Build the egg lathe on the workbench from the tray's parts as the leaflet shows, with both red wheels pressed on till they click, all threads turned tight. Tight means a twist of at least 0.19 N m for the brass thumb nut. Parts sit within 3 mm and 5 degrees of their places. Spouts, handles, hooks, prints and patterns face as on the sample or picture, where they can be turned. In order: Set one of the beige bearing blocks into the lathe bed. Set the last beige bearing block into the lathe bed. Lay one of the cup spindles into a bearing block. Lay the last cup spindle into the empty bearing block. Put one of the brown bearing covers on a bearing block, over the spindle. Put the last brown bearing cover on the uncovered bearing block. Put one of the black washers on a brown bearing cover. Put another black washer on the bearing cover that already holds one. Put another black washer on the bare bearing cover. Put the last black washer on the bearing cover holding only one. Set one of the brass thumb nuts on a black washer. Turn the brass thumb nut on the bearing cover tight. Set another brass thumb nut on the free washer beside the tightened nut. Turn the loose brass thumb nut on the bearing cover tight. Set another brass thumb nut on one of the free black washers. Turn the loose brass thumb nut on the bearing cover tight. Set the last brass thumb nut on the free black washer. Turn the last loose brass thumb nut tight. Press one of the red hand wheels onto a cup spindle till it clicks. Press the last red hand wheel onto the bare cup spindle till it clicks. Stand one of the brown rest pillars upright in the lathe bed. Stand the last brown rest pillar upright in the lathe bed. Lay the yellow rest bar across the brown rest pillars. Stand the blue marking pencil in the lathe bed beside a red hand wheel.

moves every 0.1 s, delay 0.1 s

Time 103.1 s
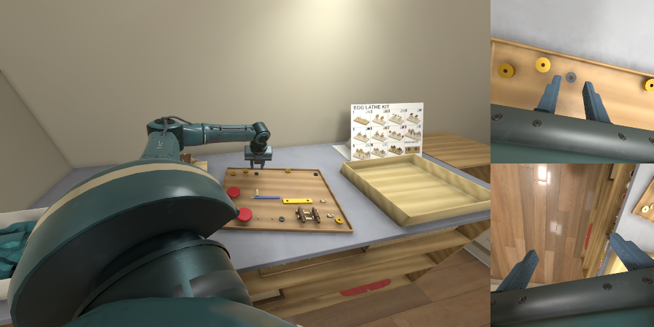C534 R608543268500600500446500584110e598500195 L512613403500594534600501497034e446548351 E557534

L500517507
L500516506
L500513505
L500508503
L500505501
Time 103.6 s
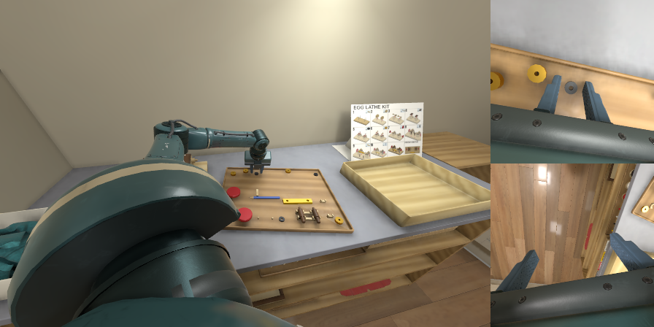C535 R608543268500600500446500584110e598500194 L511621406500594534600501497034e448550352 E557534

hold
hold
L500500500500500500466
hold
hold
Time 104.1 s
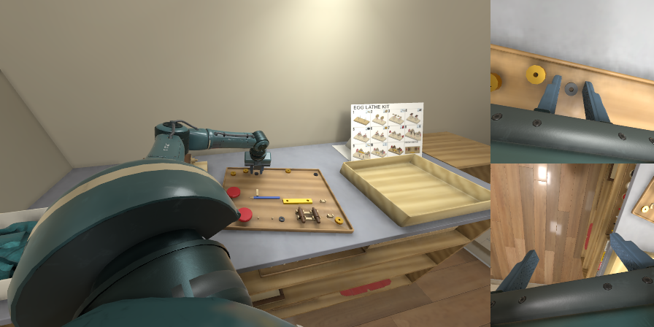C535 R608543268500600500446500584110e598500194 L511622406500594534600501497029e449551352 E557534

hold
hold
hold
L500499500
L500496500
L500491500
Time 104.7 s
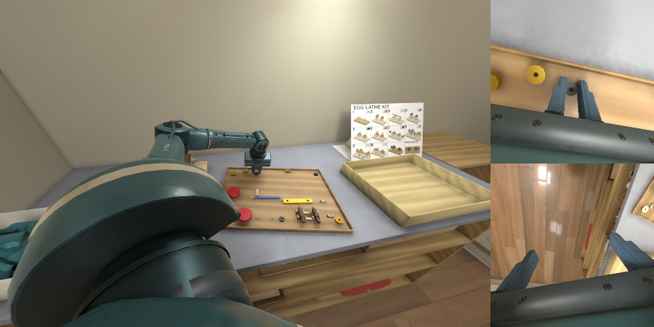C535 R608543268500600500446500584110e598500194 L511622406500594534600501497017e449551352 E557534

L500485500
L500480500
L500480501
L500483501
L500490500
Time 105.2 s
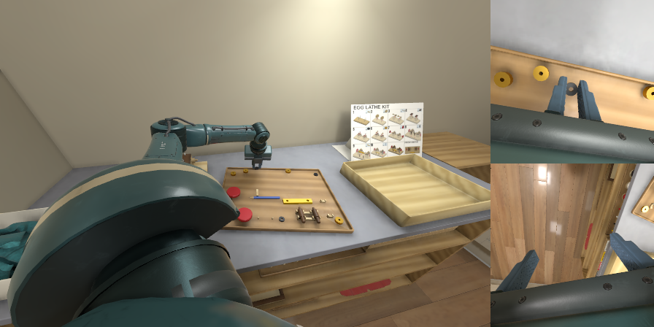C534 R608543268500600500446500584110e598500195 L511613406500594534600501497017e447549351 E557534

hold
hold
hold
L500489500
L496477500
L480472500500499500500
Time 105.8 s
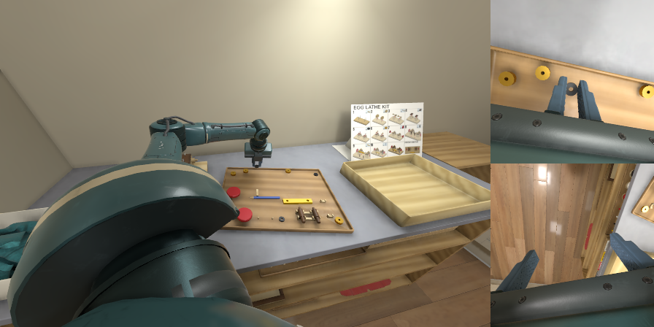C535 R608543268500600500446500584110e598500194 L511610406500594534600501497017e447548351 E557534

L463474501500497500500
L449479501499492500500
L441484500498487500500
L437488500497484500500
L437489500498482500500e469493479
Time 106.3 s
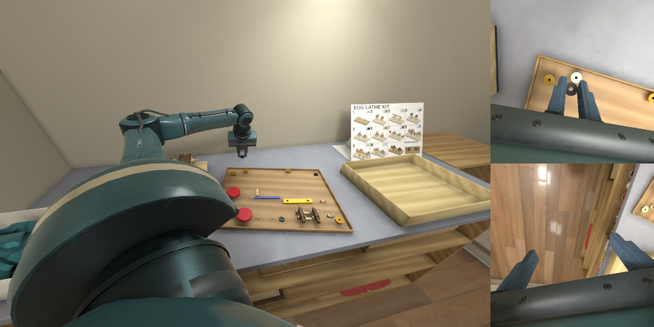C535 R608543268500600500446500584110e598500194 L491597406497594533600501508017e433542345 E557534

L438490500498482500500e472495479
L437491499499481500500e474495478
L438492500499481500500e477496479
L437492500499481501500e480495479
L438492500500482501500e482495480
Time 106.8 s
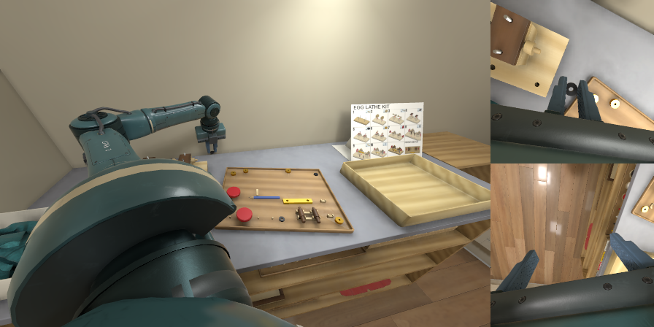C534 R608543268500600500446500584110e598500195 L458592406487595527591501541017e418539333 E557534

L437492500500482501500
L437493500501481501500
L437494500501482502500
L437494500501482502500
L437494500502483502500
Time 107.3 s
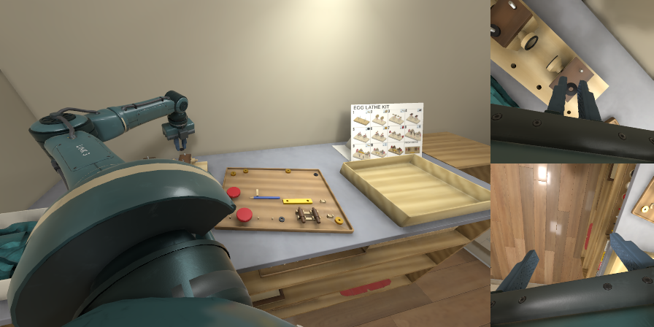C535 R608543268500600500446500584110e598500194 L424588406477595522573502569017e410536324 E557534

L437496500502486501500e495503494
L438500500501490501500e497504496
L448507501
L459514501
L478520501
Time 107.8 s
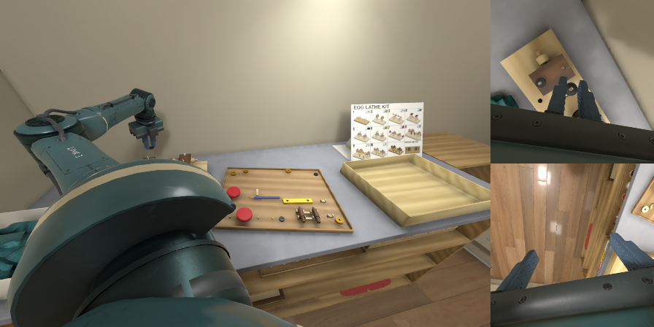C535 R608543267500600500446500584110e598500194 L393587406471594518556501583017e408537321 E557534

L493521500
L500514500
hold
hold
hold
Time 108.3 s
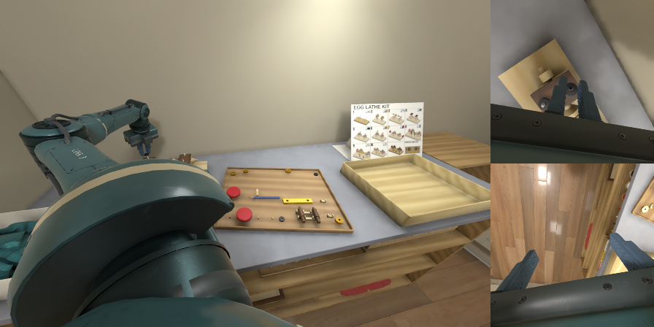C535 R608543268500600500446500584110e598500194 L387595406471594518556501583017e408539321 E557534

L501501500
L500503500
L500505501
L500505501
L500505500
L500505500
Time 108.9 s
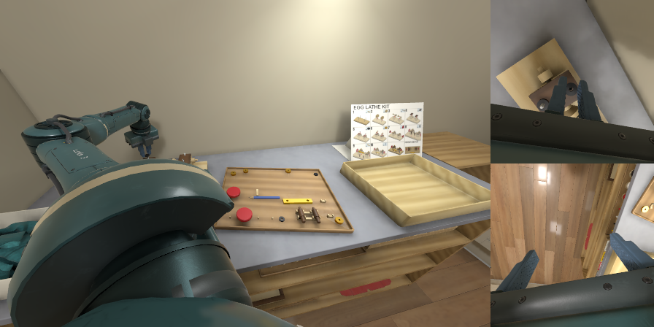C535 R608543268500600500446500584110e598500194 L387597406471594518556501583017e408539322 E557534

L500505500
L500505500
L500505500
L500504500
L500503500
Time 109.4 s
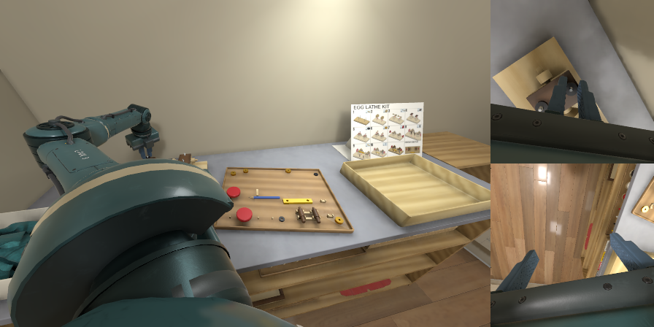C535 R608543268500600500446500584110e598500195 L387599406471594518556501583017e408540322 E557534

hold
L500501500
hold
hold
L500499500500500500516
hold
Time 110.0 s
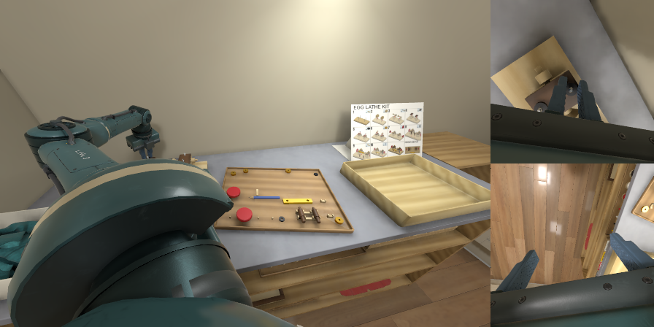C535 R608543268500600500446500584110e598500194 L387600406471594518556501583017e409540322 E557534

hold
hold
hold
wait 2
L504489498
L510478494
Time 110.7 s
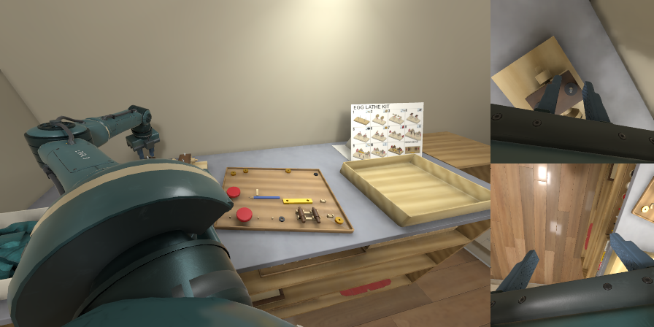C535 R608543268500600500446500584110e598500195 L387600406471594518556501583033e409540322 E557534

L522476484
L535481474
L545489466499499498500e486493472
L551495461499498497500e488499476
L553500459498498496500
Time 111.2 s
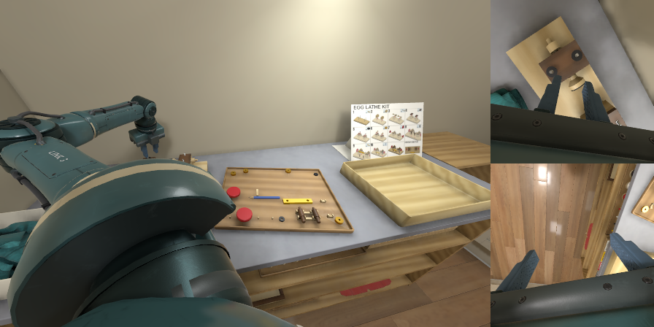C534 R608543268500600500446500584110e598500195 L401590396471594518556501583033e403535313 E557534

L553503459497498495500
L554505460496497494500
L555505461496497494500e497503494
L556506462497497494500e499505499
L557505464497497494500e502504506
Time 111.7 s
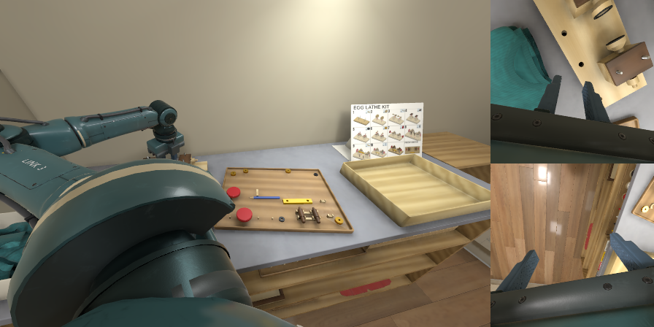C535 R608543268500600500446500584110e598500195 L428591375478597513552500585033e400535305 E557534

L559505467496498495500e505503515
L561505469496498495500e509505523
L562505471497497494500e514505529
L562505474497497494500e519506535
L563505477497497495500e524506541
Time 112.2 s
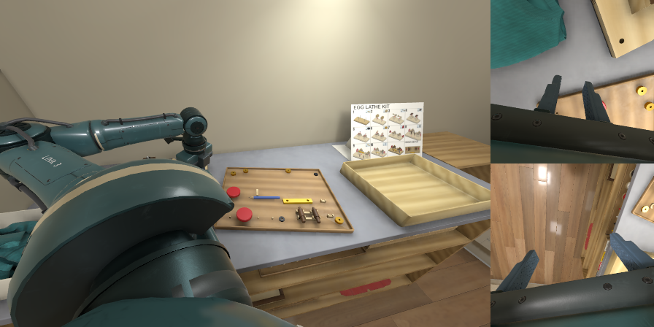C535 R608543267500600500446500584110e598500195 L459594358486599508548500588033e404537313 E557534

L564505479497497495500e531509545
L565505482496498495500
L564504484496498495500
L565505485497497495500
L564506486498497496500
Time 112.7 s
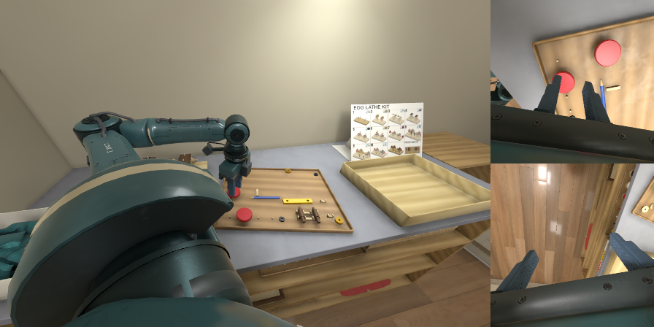C535 R608543268500600500446500584110e598500194 L493596347494600502544501590033e422541337 E557534

L564508487498498497500
L562511488
L552518489500500498500
L539524491
L520525496
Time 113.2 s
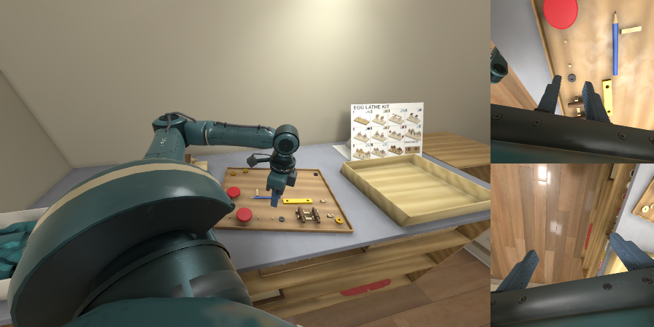C535 R608543268500600500446500584110e598500194 L525602341498600500541501591033e452546353 E557534

L506523499
L500515500
hold
hold
hold
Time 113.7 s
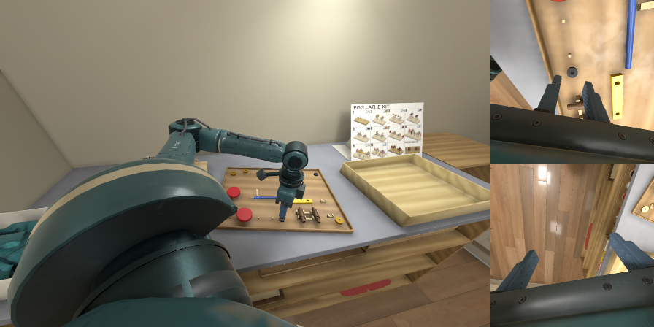C535 R608543268500600500446500584110e598500194 L530612340499600500541501591033e458550354 E557534

L499506501
L499514501
L500518500e503502500
L500518500e504502500
L500516500e502503500
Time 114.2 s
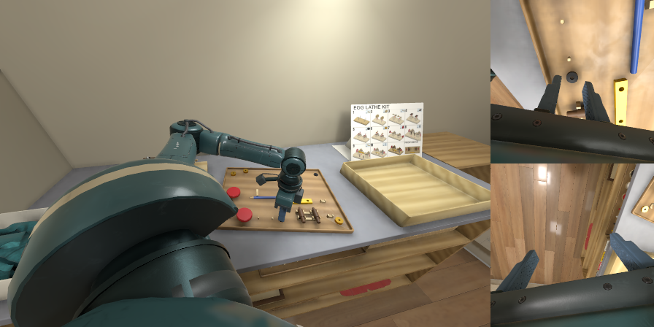C535 R608543268500600500446500584110e598501194 L530617340499600500541501591033e458551354 E557534

L499514500
L500509500
L500505500
hold
L500501500
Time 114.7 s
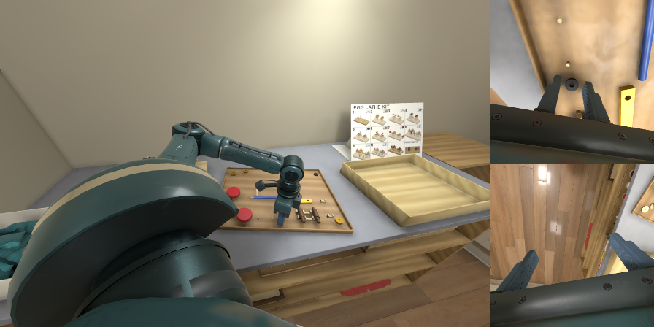C535 R608543268500600500446500584110e598500194 L530623340499600500541501591033e459552354 E557534

L500500500500500500466
hold
hold
hold
hold
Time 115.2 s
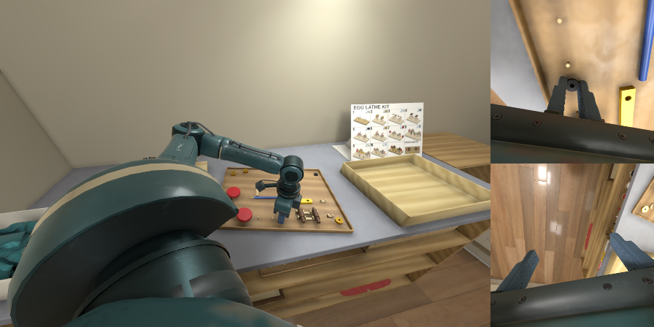C535 R608543268500600500446500584110e598500194 L530623340499600500541501591018e459552354 E557534

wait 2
L500497500
L500492500
L500484500
L500480500
L500480500
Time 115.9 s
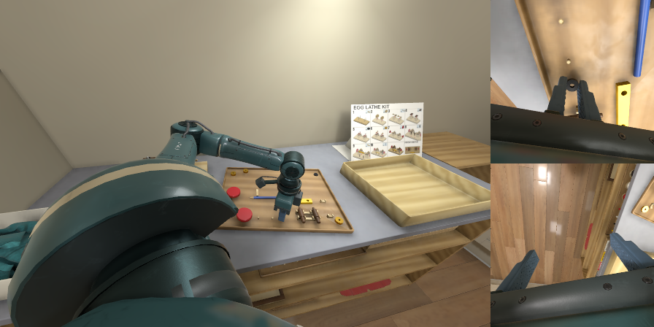C535 R608543268500600500446500584110e598500194 L530618340499600500541500591018e458551354 E557534

L500483500
L500490500
hold
L500500500
hold
L500498500
L500489500
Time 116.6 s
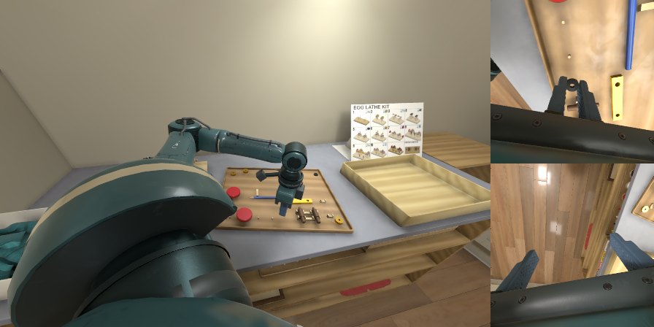C535 R608543268500600500446500584110e598500194 L530612340499600500541501591018e458549354 E557534

L497479502
L485474509
L471475518
L459479525499498500500
L453483528499497501500
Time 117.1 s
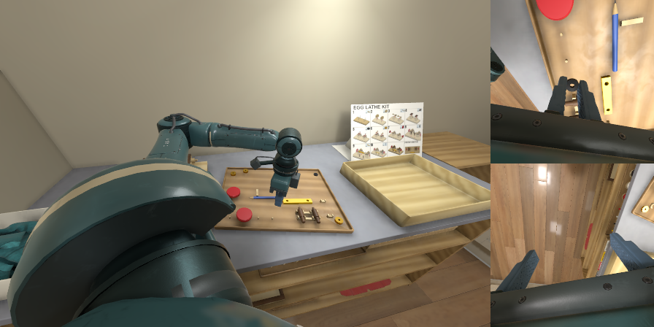C534 R608543268500600500446500584110e598500194 L524602344499600500541500591018e450546352 E557534

L450487529500496501500
L449489530501496500500
L449490530500496500500
L450491530500496501500e467497476
L450492531500496501500e471500476
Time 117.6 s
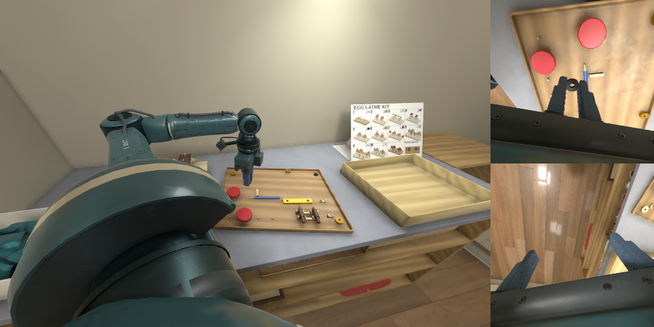C534 R608543268500600500446500584110e598500194 L498595359499600499535501594018e426541340 E557534

L450492531501496500500
L449492530500496500500
L449492530500496501500
L450492531500496501500
L450493531501496500500e491500489
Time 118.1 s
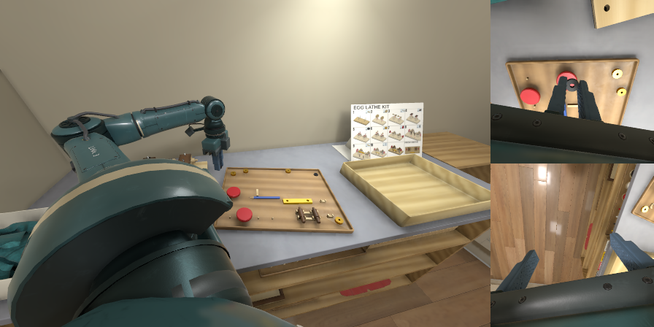C534 R608543268500600500446500584110e598500195 L471590375499600498528502596018e414540328 E557534

L449495530501496500500e493501491
L449496530500496501500e497501496
L449497531500497501500
L451500530501498501500
L458507525
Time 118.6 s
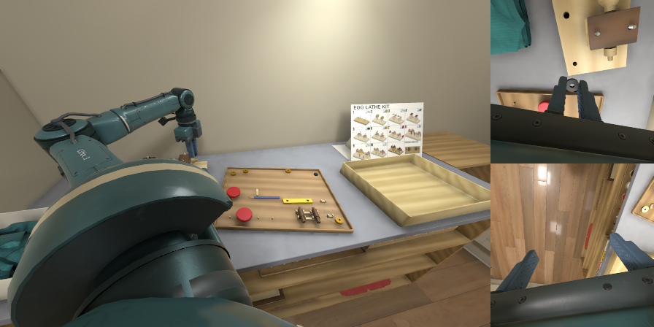C535 R608543268500600500446500584110e598500194 L444587391499600498521502598018e411539325 E557534

L469515520
L483520512500500500500
L495521504
L501513500
L501504500
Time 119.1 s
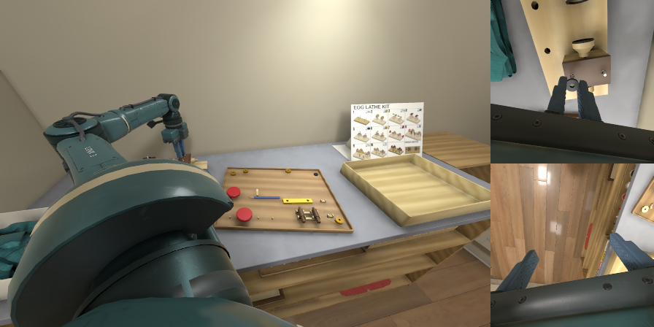C535 R608543268500600500446500584110e598500194 L430595399500600498520502598018e413540327 E557534

hold
hold
L500501500
L500503500
L500505500
L500505500
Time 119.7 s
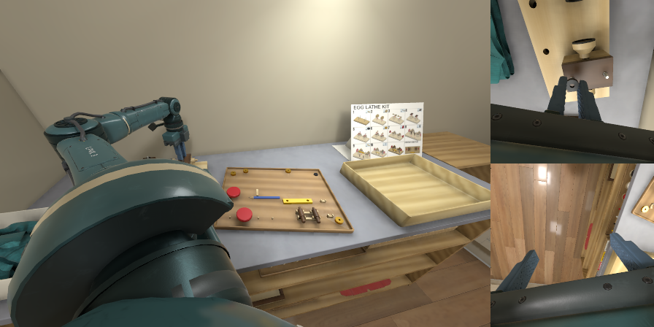C535 R608543268500600500446500584110e598500195 L430597399499600499520501598018e413540327 E557534

L500505500
L500505500
L500505500
L500505500
L500505500
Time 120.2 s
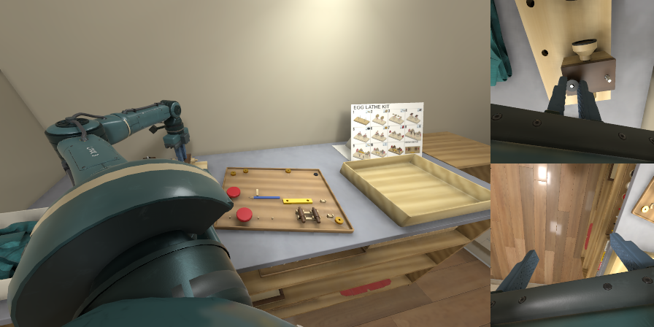C535 R608543268500600500446500584110e598500194 L430599399499600499520501598018e413540327 E557534

L500505500
L500504500
hold
hold
L500500500500500500516
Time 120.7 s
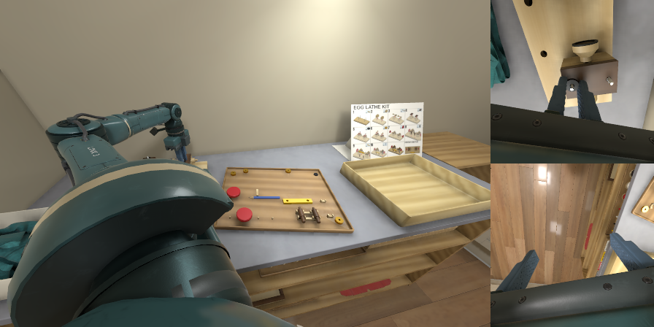C535 R608543268500600500446500584110e598500195 L430601399499600499520501598018e413540327 E557534

hold
L500499501
hold
L500500500
hold
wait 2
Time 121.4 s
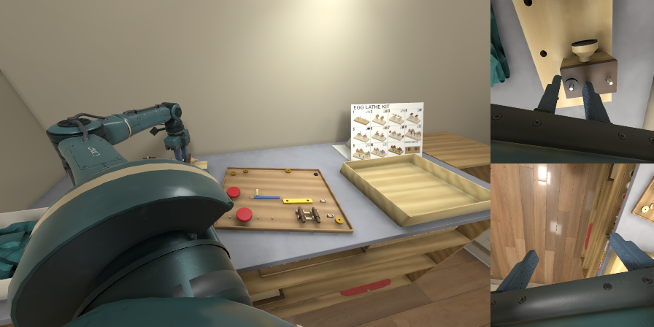C535 R608543268500600500446500584110e598500194 L430601399499600499520501598034e413540328 E557534

L500489500
L504479501
L519477502500499500500
L536481504500498500500
L549489505500496500500
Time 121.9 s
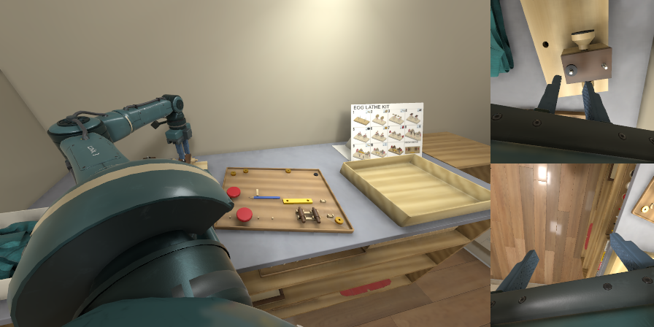C534 R608543268500600500446500584110e598500195 L435593400500600499519501598034e414539328 E557534

L555496506500494500493
L559501506500493500500
L559503506500493500500
L558504506500493500500
L558504506500492500500
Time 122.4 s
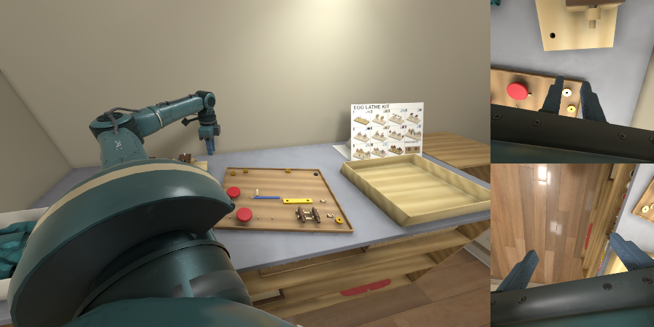C535 R608543268500600500446500584110e598500194 L465592403499600499508501600027e424541339 E557534

L558505505500492500500
L558506506500493500500
L558507506500493500500e541504519
L558507506500492499500e543502517
L558507506501492499500
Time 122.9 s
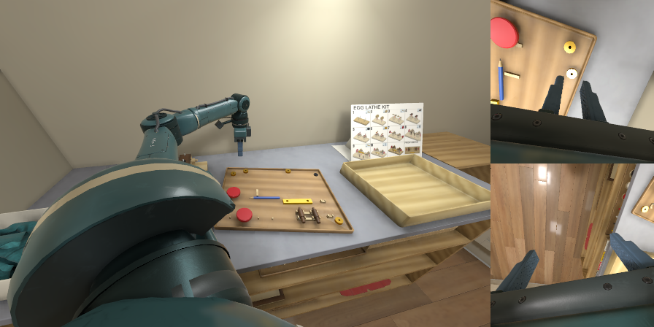C535 R608543268500600500446500584110e598501194 L496596406499600498494502600027e444545350 E557534

L557508506501493500500
L557511506500494500500
L555514505500495500500
L546519504
L534523503
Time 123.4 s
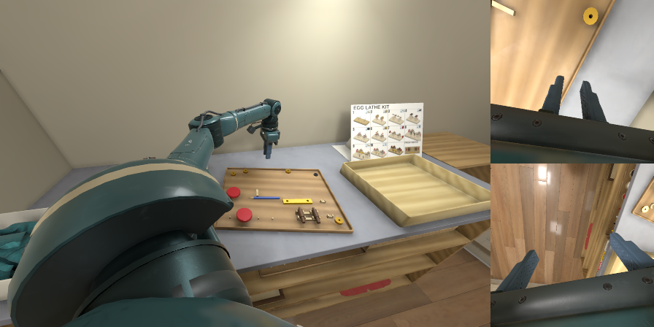C535 R608543268500600500446500584110e598500194 L526602409499600498483501598027e472547356 E557534

L517524503
L506522501
L500513501
L500504500
hold
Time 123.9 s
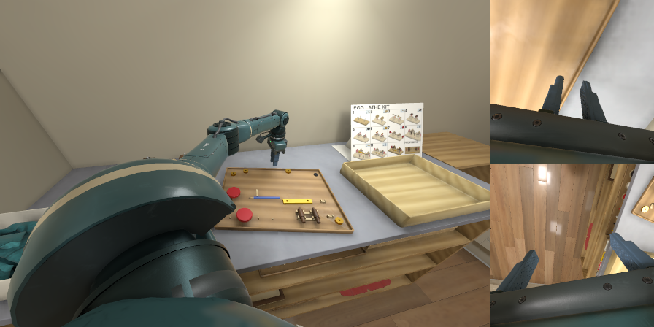C535 R608543268500600500446500584110e599500194 L532612410499600499482501598027e484551354 E557534

hold
B501500499
B505499489
B513498472
B521497455
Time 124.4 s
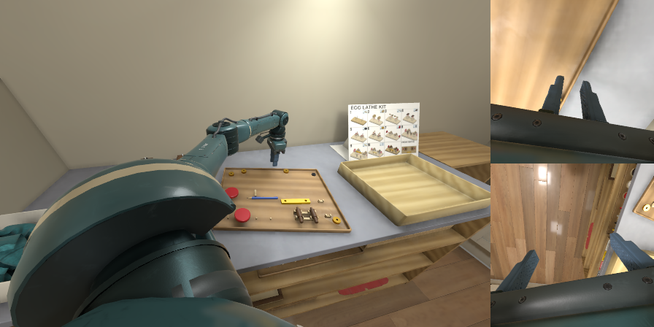C535 R608543268501600500446500584110e599501195 L532612410499600499482501598027e482552354 E557534

B526496445
B526496445
B521497454
B512498473
hold
